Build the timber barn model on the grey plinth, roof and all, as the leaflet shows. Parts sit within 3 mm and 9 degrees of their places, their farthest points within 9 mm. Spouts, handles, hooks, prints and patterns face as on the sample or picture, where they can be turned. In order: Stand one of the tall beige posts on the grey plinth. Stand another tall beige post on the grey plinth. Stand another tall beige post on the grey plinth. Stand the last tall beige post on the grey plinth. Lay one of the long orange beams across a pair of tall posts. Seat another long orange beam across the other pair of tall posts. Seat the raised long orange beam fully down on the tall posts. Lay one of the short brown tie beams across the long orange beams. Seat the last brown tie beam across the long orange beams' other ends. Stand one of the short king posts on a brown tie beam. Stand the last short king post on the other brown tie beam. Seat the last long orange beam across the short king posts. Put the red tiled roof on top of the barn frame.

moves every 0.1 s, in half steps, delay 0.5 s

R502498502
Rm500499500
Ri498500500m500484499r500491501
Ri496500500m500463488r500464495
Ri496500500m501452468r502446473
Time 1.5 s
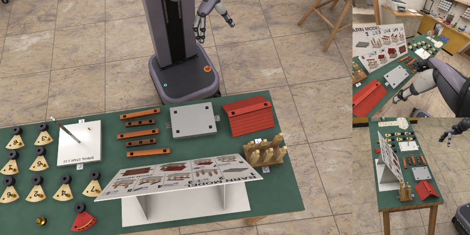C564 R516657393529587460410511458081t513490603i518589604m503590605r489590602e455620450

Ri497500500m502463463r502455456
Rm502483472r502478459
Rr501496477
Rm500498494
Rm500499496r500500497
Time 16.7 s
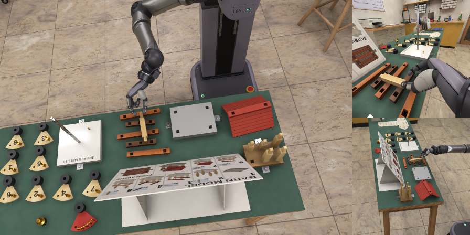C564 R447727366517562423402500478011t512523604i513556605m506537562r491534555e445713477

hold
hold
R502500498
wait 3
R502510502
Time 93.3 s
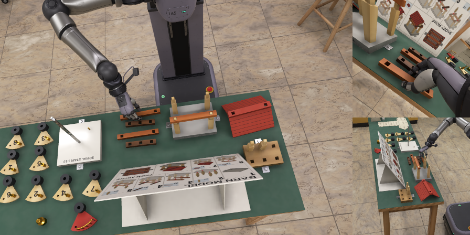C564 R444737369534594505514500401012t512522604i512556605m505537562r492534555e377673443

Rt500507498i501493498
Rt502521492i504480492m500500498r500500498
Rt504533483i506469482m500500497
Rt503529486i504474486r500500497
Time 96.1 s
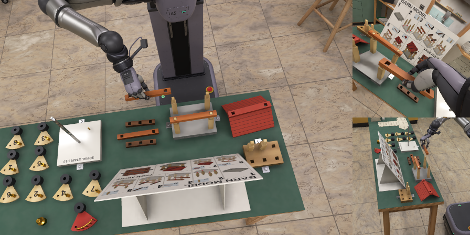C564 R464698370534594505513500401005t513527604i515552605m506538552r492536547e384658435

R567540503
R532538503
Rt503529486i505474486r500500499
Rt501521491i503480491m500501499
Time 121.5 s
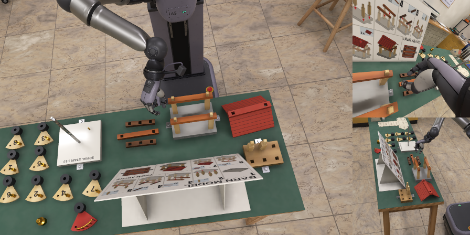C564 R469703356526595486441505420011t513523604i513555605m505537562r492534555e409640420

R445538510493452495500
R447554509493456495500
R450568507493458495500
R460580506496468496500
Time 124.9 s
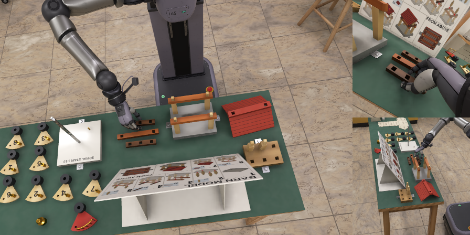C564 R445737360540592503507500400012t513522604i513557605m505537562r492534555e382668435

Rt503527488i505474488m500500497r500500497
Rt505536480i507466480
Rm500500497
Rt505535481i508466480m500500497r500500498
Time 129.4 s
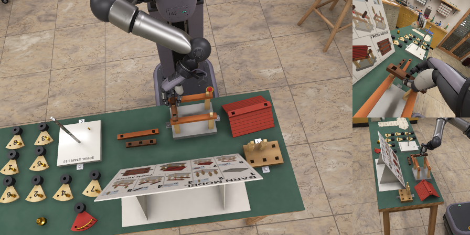C564 R481702359504592460401500489004t513528604i513552605m506538552r492536547e438641409

R500512504
R500514504
R500514504
R502514502
R502512502
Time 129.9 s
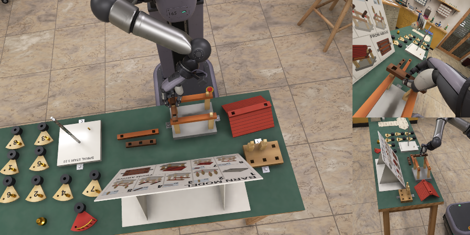C564 R481703360503592460401498489004t513528604i513552605m506538552r492536547e439641409

R502512500
R502512500
R502514500
R500512500
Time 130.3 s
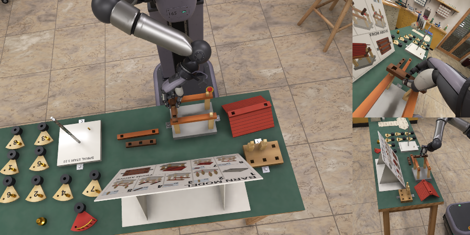C564 R481705360502591460401498489004t513528604i513552605m506538552r492536547e439642408

R500510500
hold
R500498502
hold
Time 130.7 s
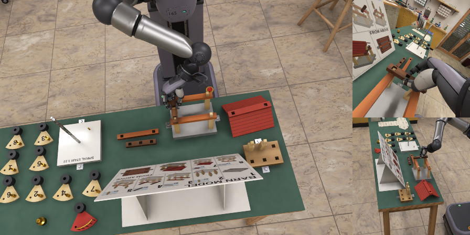C564 R481707360502591460401498489004t513528604i513552605m506538552r492536547e439643408

hold
hold
hold
hold
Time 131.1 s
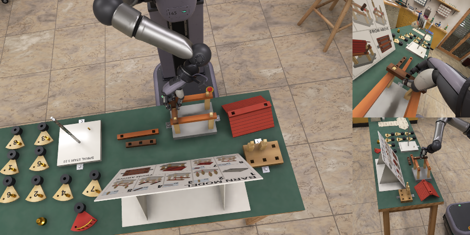C564 R481708360502591459401498489004t513528604i513552605m506538552r492536547e439643407

Rt503528486i506471485
Rt501512496i502488496
Rt500499500i500501500
Rt500498500i500502500
Rt500497500i500503500
Rt500497500i500503500
Rt500494500i500505500m500499504r500499503
Rt500495500i500503500m500499505r500499504
Rt500497500i500501500r500500506
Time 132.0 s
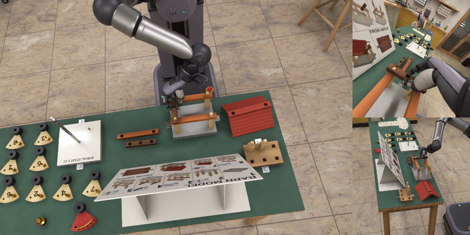C564 R481708360502591460401498489006t513527604i513553605m506538552r492536547e439643407

Rm500500505r500499505
Rm500500505r500499504
R500482500r500499503
R498464500500496500500t500502500i500498500m499500503
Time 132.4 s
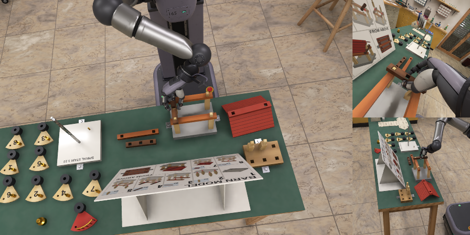C564 R481708360502591460401498489013t513522604i513558605m506537554r492535548e439643407

R482450498500486500500t500505499i500495499m500500501
R463450494500476500500t500502500i500499500m500500501
R445468490500464498500t500506499i500494499m500500499
R432490487500456498500t500499501i500501501m500500501
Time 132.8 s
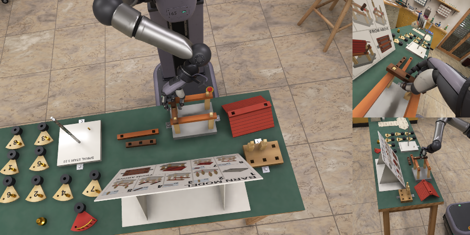C564 R481708360502591460401498489015t513520604i513558605m506537560r492534553e439643407

R428510485498452498500
R426520485498450500500m500500501
R426524487500450500500
R426526487500450498500
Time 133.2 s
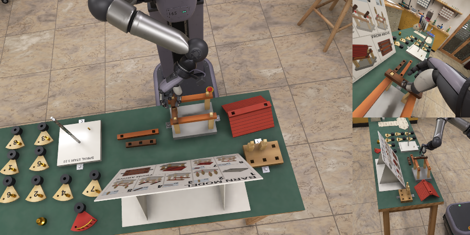C564 R477701359506592460402498481010t513523604i513555605m506537562r492534555e431639411

R426528487500450498500
R426528485500450498500
R426526485498448500500
R426526483498448500500
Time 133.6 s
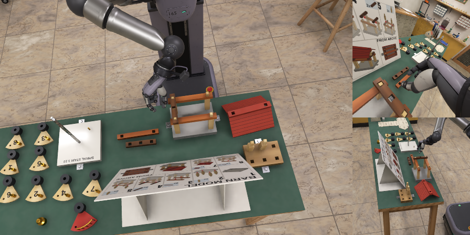C564 R466702356517591463411498455011t513523605i513556606m505537563r492534555e413641416

R426526483498450498500
R426526483500450498500
R426526483500450498500
R426526483500450500500
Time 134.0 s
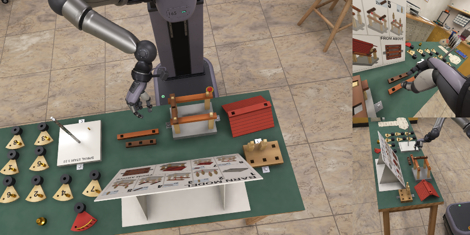C564 R455706354527591468424500435011t513522605i513556606m505537563r492534555e400646423

R426526483498450500500
R426528483498450500500
R428534483498450498500
R432540483498454498500
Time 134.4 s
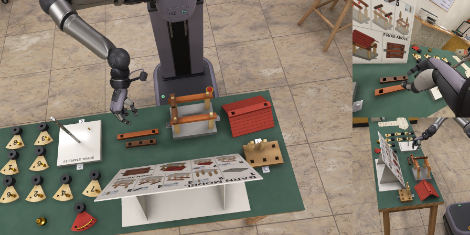C564 R443711352536591477446500416011t513522605i513556606m505537563r492534555e387656433

R448546485498464500500
R467546491498476500500
R485534495
hold
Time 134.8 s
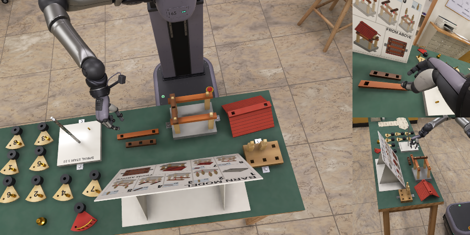C564 R431715349541590488472501404011t513522605i513556606m505537563r492534555e380664440

R500506500
hold
hold
hold
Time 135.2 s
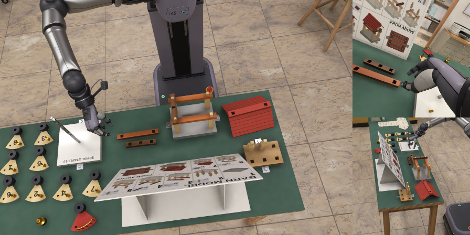C564 R422723347544590498494500400011t513522605i513556606m505537563r492534555e379668440

B500500504
B500500517
B499500535
B499501549
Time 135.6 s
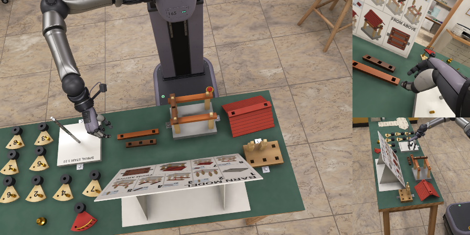C564 R421725347544590498496500400011t513522605i513556606m505537563r492534555e379668440

B499501552
B499501544
B500500527
hold
hold
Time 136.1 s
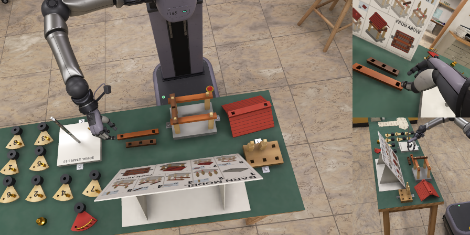C564 R428725344544590500501500400011t513522605i513556606m505537563r492534555e382668435

hold
hold
hold
hold
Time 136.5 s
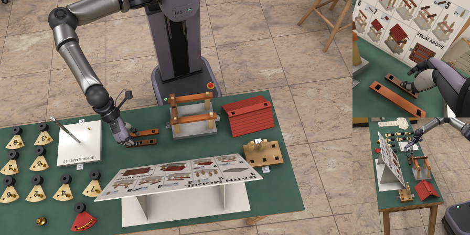C564 R448725339543590506513500401011t513522605i513556606m505537563r492534555e390668424

R500508504500504500500
R500518506500508500500
R500530506500508500500
R500540504
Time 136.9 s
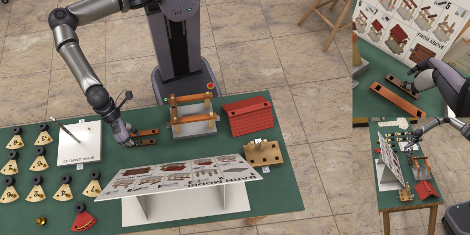C564 R448725339543590506513500401011t513522605i513556606m505537563r492534555e390668423

R502546502
R502546500
R502540500
R500530502
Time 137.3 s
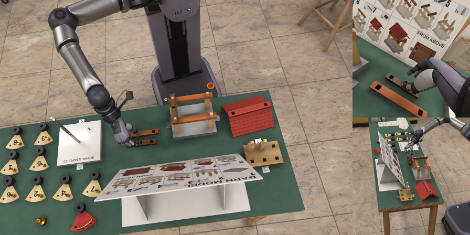C564 R447728339544590504510500401011t513522605i513556606m505537563r492534555e390669424

R500518502
hold
hold
Rt500506500i500494500
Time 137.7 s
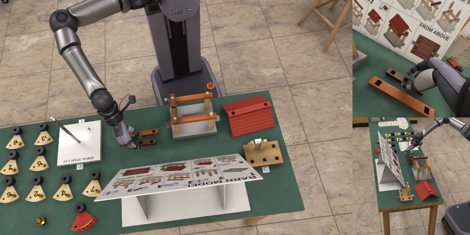C564 R447735339544590504509500400011t513522605i513556606m505537563r492534555e391669422

hold
Rt499507500i500493500
Rt500507498i501491498
Rt502522491i504478490m500500498r500500498
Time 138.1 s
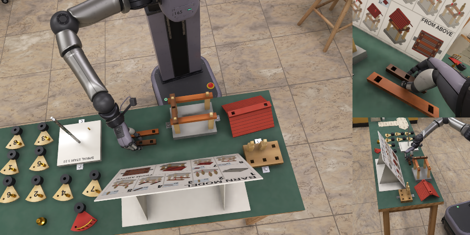C564 R447737339544590504509500400011t513522605i513556606m505537563r492534555e392670421

Rt504534482i507467480m500500497
Rt504535481i507467480r500500497
Rt503528488i504474487m500500497
Rt502520493i503482492m500500497r500500498
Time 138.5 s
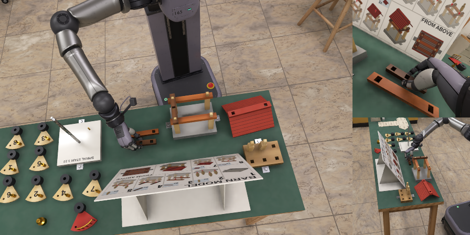C564 R447737340544590504509500400007t513525605i513552607m505537563r492534555e392670421

Rt501518493i503483493r500500498
Rm500500497r500500498
Rr500500498
hold
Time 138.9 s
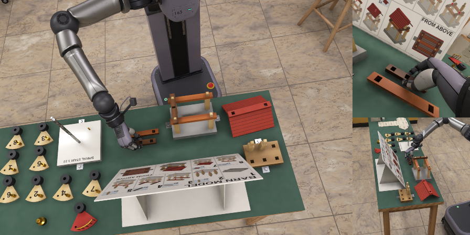C564 R447737340544590504509500400004t513527604i513550605m506537560r492534553e392670421

R502488500t502518494m500500498r500501498
R502470500
R506446502498502500500
R508424505498504500500m500501498r500501499
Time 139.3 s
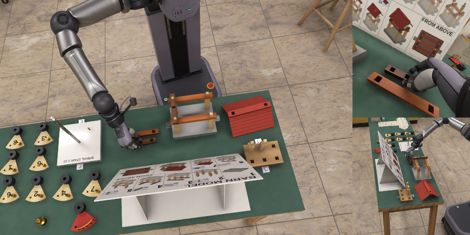C564 R447737340544590504509500400005t513526604i514551606m506537557r492534550e392670421

R514406507500508500500
R519396509500514500500
R531394514500522500500
R543396519500530500500
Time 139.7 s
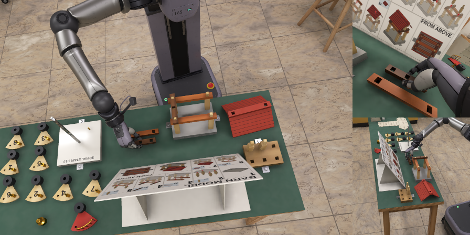C564 R447735339544590504509500400005t513526604i514551606m506537555r492535548e391669422

R554404524500538500500
R564416527500542500500t504521493i503481492r500501499
R568430527500546500500t504524490i504477489
R570446527500548500500t505527488i503473487
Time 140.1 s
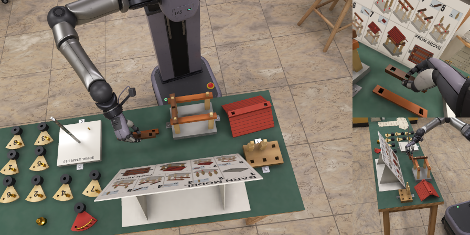C564 R450718341544590501502500400006t513526604i514551606m506538553r492536548e389667426

R570458529500550500500t505530485i501470483
R572466530500550500500t506533482i506468481
R572474530500548500500t505536480i508465478
R572480530500548500500
